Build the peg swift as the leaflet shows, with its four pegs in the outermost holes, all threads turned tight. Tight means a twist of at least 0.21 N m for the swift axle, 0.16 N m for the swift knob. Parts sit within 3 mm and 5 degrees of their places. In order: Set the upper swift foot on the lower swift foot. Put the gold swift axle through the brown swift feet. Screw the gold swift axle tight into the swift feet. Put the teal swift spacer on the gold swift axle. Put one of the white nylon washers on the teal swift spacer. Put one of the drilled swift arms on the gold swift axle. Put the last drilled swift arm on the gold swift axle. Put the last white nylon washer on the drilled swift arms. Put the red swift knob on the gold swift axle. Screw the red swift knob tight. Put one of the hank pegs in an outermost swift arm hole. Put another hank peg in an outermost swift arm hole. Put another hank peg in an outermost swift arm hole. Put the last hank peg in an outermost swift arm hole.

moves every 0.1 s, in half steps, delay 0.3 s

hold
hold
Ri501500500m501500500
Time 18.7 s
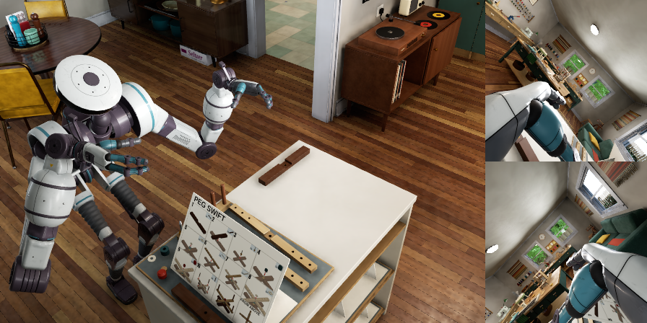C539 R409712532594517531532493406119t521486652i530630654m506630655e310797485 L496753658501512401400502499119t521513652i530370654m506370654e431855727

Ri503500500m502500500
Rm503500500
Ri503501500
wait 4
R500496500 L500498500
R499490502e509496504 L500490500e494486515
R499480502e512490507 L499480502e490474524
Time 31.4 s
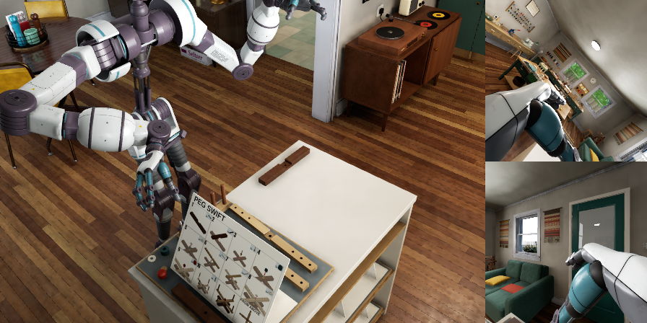C539 R426741509533567433453450427119t521486652i534630654m509630655e313687559 L557687719502512401400502498119t521514652i530370654m506370654e483783800

hold
hold
R502482496t500501501i500498501m500498500
R504462491504502500500t500505501i500495501m500495500
R511460474511504500500t500508501i500491501m500492500
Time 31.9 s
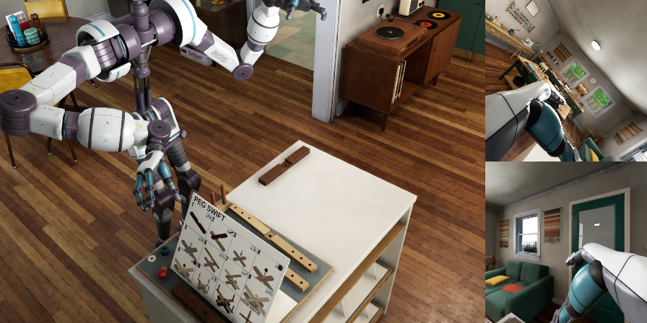C539 R427741509533567433453450427119t521486652i534630654m509630655e313687559 L557687719502512401400502498119t521514652i530370654m506370654e483783800

R519476456516508498500t500510501i500491500m500490500
R528508436512512492500t500510500i500493499m500489500e544490489
R533544423502514486500t500511500i500493499m500489500e561504485
R539574421493514482500t500511500i500492500m500489500e571524483
R536590426489514480500t500511500i500490500m500489500e574538484
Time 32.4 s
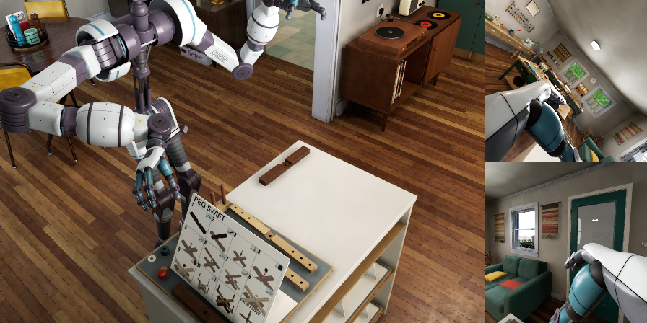C539 R430736501531572437448458426100t522498653i534618655m509619654e317684558 L557687720502512401400502498119t521514652i530370654m506370654e483783800

R533602434501512487500t500511500i500489500m500489500e575540487
R532600440518512495500t500511500i500489500m500488500e574532490
R531600444535512504500t500510500i500489500m500488500e575524493
R529604447546510513500t500508500i500495500m500495500e580522495
R527602453553510518500t500502500i500495500m500496500e587524500
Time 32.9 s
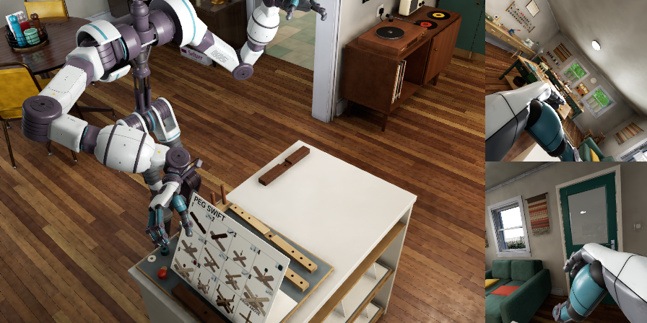C539 R440759481531569435434467433068t522514653i534603655m509602655e336692554 L557687719502512401400502498119t521514652i530370654m506370654e483783800

R525598458554510521500t500502500i500496500e598530505
R521590466552508520500i500498500e604536510
R516588472548506521500t500499500i500499500e610546517
R512578481540504519500t500502500i500499500e608550523
R510576487534502517500t500510499i500494499m500495499
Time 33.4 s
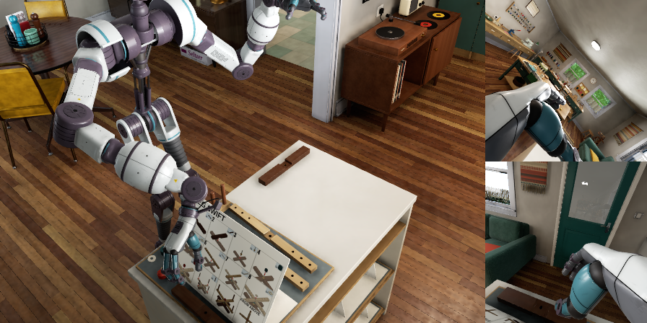C539 R446788470514595472431489428053t522521653i534594655m509594655e361700554 L557687719502512401400502498119t521513652i530370654m506370654e483783801

R506564492523500512500t499500500i500499500m501500500
R502546496512500507500t500499500m500501500
R498524499505500504500
Rt500499500m500501500
hold
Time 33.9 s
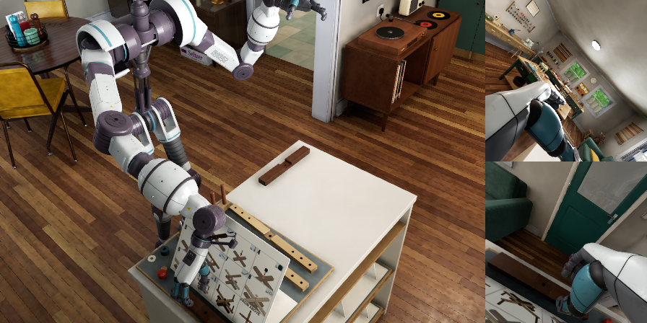C539 R448806468501600500430500428049t521524653i534592655m509593654e385713561 L557687719502512401400502498119t521513652i530370654m506370654e483783801

hold
hold
hold
R499520497
R500536496
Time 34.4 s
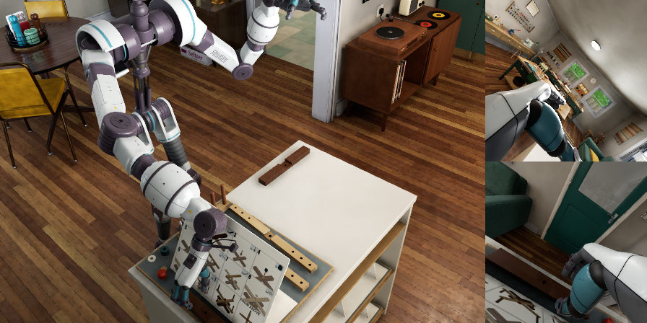C539 R448807468500600500430500428050t521523653i534593655m509594654e386714562 L557687719502512401400502498119t521514652i530370654m506370654e483783800

R500544496
R500534496
R501532498
R500528500
R500516500
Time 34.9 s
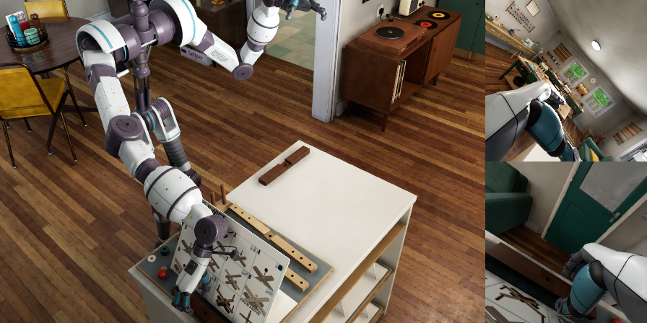C539 R448815467500600500430500428050t521523653i534593655m509594654e390720565 L557687719502512401400502498119t521513652i530370654m506370654e483783800

R500504500
hold
hold
Rt500501500i500498500m500498500
Rt500504500i500494500m500495500
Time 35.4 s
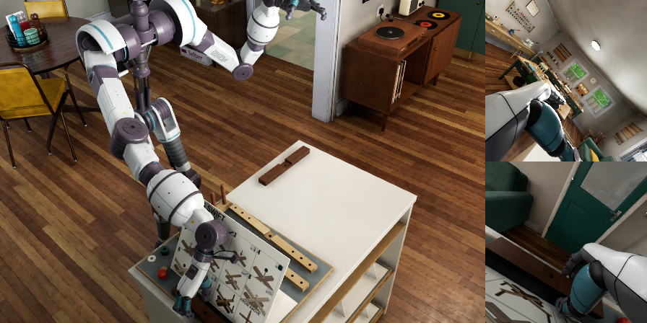C539 R447818467500600500430500428049t521524653i534593655m509594654e392723566 L557687719502512401400502498119t521514652i530370654m506370654e483783800

Rt500504500
Rt500504500i500494500m500495500
Rt500503500i500499500m500495500
Rt500503500m500495500
Rt500503500m499500500
Rt500506499i500495499m500497499
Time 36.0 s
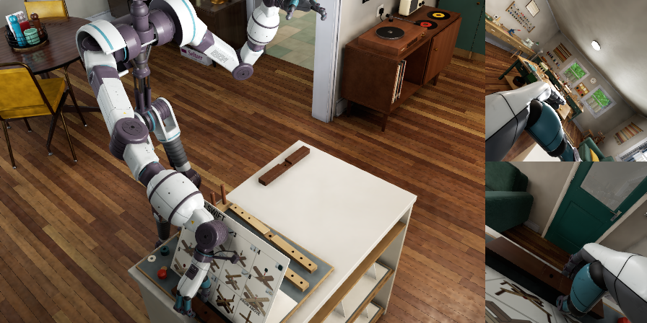C539 R447818467500600500430500428039t522528653i534587655m509587654e392723566 L557687719502512401400502498119t521514652i530370654m506370654e483783800

Rt501519495i499488497m499491496
Rt503531490i498482495m499484494
R500498500t503533489i498482495m499483494
R500482500t503533489i498481495m500482494
R500466500
R498448499e477458482
R499438502
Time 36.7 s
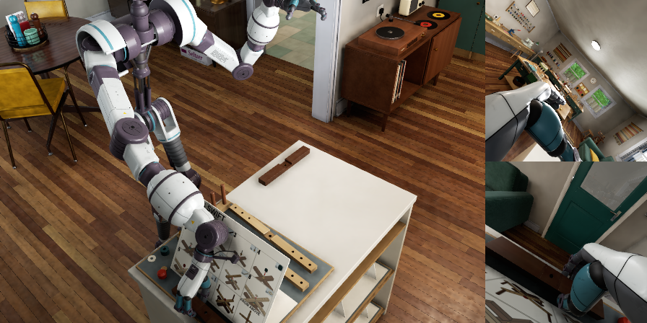C539 R448818467500600500430500428034t522531653i534586654m509585654e392723566 L557687719502512401400502498119t521514652i530370654m506370654e483784800

R499420502
R502406505
R501388509e461430479
R504376515e462424482
R508372523e464426487
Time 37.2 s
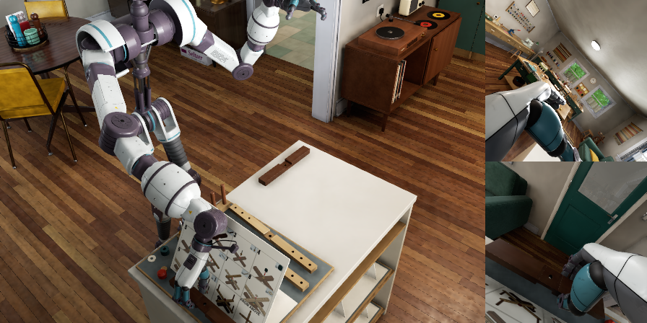C539 R448804467500600500430500428034t521531653i534585654m510585654e386713561 L557687719502512401400502498119t521514652i530370654m506370654e483783800

R510374533502498501500e465430489
R515376541502486501500e452430490
R521382553502472501500e440432492
R526392566502460501500e433436493
R534402578503452499500t504534489m498483494e434444496
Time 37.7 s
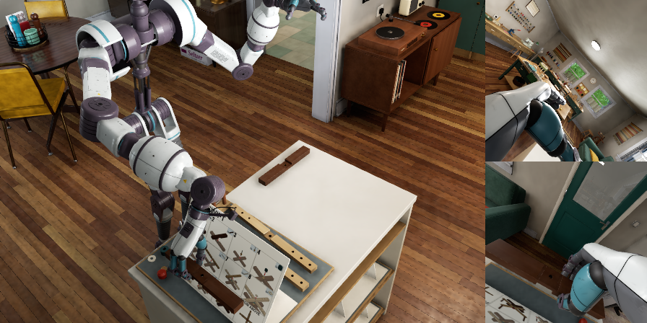C539 R449772472500600499431499428034t521531653i534585654m510585654e375694557 L557687719502512401400502498119t521513652i530370654m506370654e483784800

R539420591503444499500e435456498
R546434600502438501500e441466501
R552454607502436501500e452476501
R555474611503436499500e463488499
R558486612503436499500e470494500
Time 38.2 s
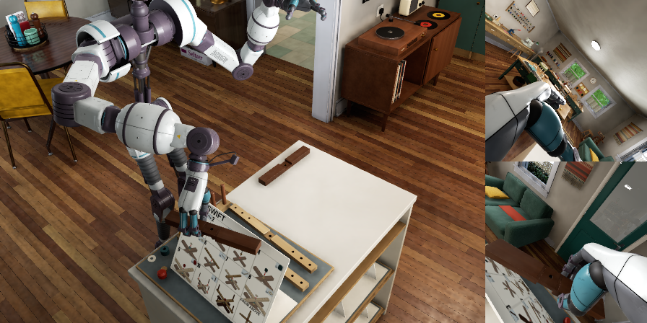C539 R457745490500600499463499407034t521531653i534585654m509585654e358678555 L557687719502512401400502498119t521513652i530370654m506370654e483784800

R559496615503434499500e480498500
R561510616503434499500e492504499
R562518614503436499500e501508498
R562526614503438499500e510512498
R563530612503440499500e516514498
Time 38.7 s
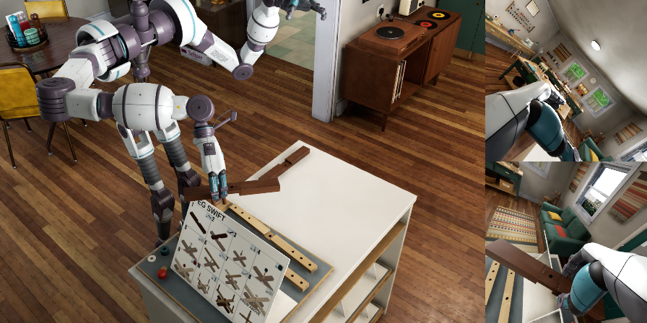C539 R472738523499600499527499404034t521531653i534585654m509585654e350675555 L557687719502512401400502498119t521513652i530370654m506370654e483783800

R563536612503442499500e527516498
R564540610503442499500e533518499
R563546608503442499500e541522500
R563548606503444497500e547524503
R563552606503446497500e555526504
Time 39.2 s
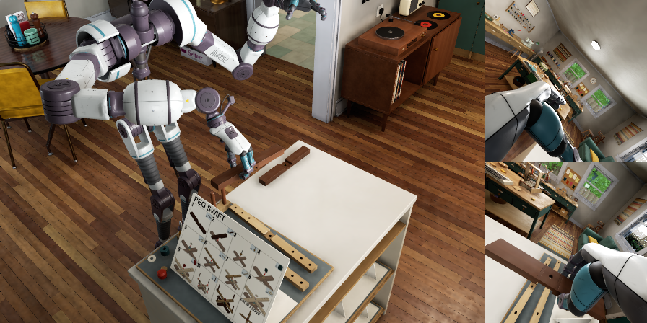C539 R488746553499600499574500432034t521531653i534585654m509585654e356678555 L557687719502512401400502498119t521513652i530370654m506370654e483784801

R564554604501446498500e562528507
R562562603503448499500e568534510
R563560601503448499500e572534514
R561564600503450499500e578538516
R561566600501450498500e580542521
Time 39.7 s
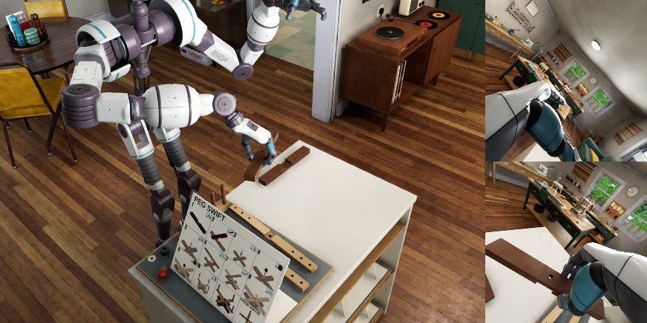C539 R505760581499600499597501477034t521531653i534585654m509585654e372684557 L557687719502512401400502498119t521513652i530370654m506370654e483783800

R561568596501450498500e582548527
R562568594503450499500e584554532
R560576593503452499500e586564537
R560578593501452498500e585574545
R558580588501452498500e582582553
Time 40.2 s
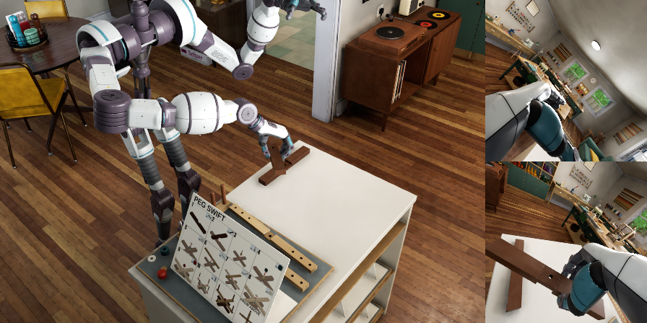C539 R519775605499600499598501519034t521531653i534585654m509585654e389692561 L557687719502512401400502498119t521513652i530370654m506370654e483783800

R553582584501454498500e578588557
R542580568500460500500e565584556
R534566552500468500500e550568550
R521550531501482498500e531544535
R508540517
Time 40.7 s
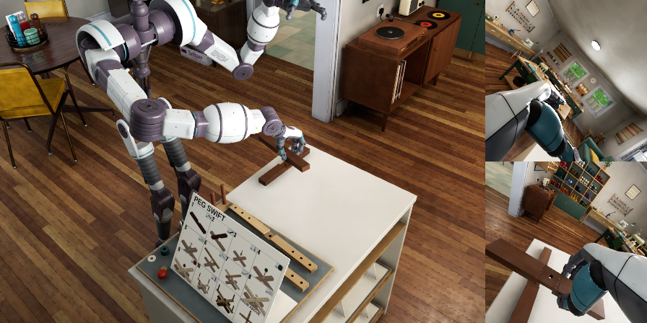C539 R534796628500600500580500559034t521531653i534585654m509585654e412712574 L557687719502512401400502498119t521514652i530370654m506370654e483783801

R502518505
R499506502500500500500
hold
hold
hold
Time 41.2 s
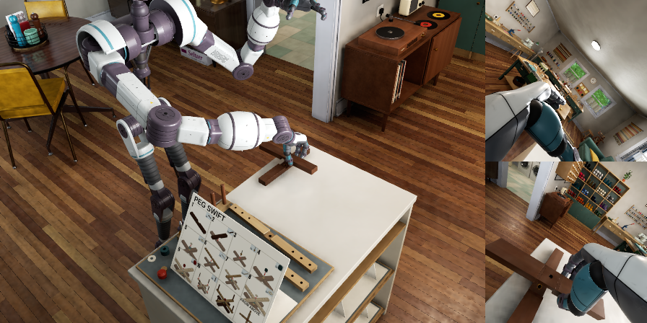C539 R539809636500600500570500571034t522531653i534585654m509585654e420723583 L557687719502512401400502498119t521514652i530370654m506370654e483783800

R498502499502500501500
R494506499503500503500
R494510499503500503500
R496508500503500503500
R496508500503500503500
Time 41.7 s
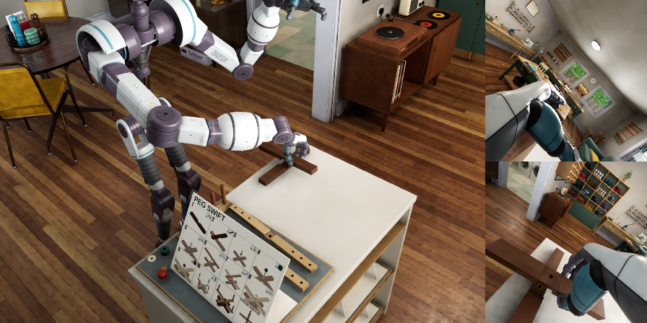C539 R539809637500600500570500571034t522531653i534585654m509585654e420724583 L557687719502512401400502498119t521514652i530370654m506370654e483783800

R496508500504500502500
R496510500
R496512498
R501510498
R500508500
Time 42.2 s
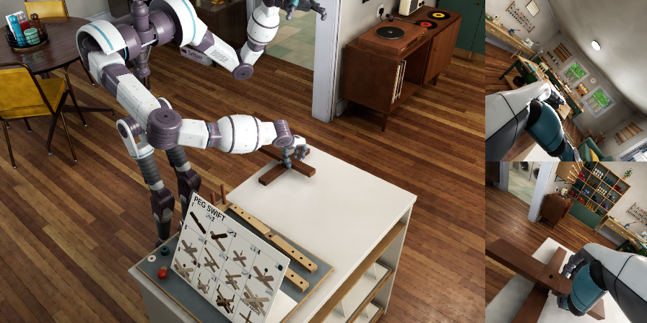C539 R538812637498600503570499571034t521531653i534585654m509585654e419727583 L557687719502512401400502498119t521513652i530370654m506370654e483784800

R500508500
R500510500
R500510500
R499510502
R500510500
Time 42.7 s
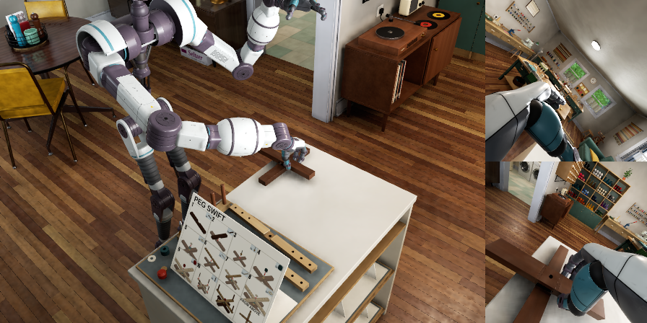C539 R537815636498600503570499571034t521531653i534585654m509585654e419728584 L557687719502512401400502498119t521513652i530370654m506370654e483783800

R500510500
R500510500
R499508502e505498504
R500508500
R500508500
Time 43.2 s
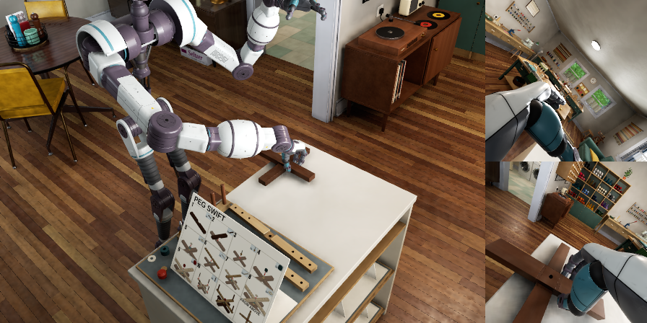C539 R537818636498600503570499571034t521531653i534585654m509585654e419731585 L557687719502512401400502498119t521513652i530370654m506370654e483783800

R497512501
R500506500
R500500500
hold
hold
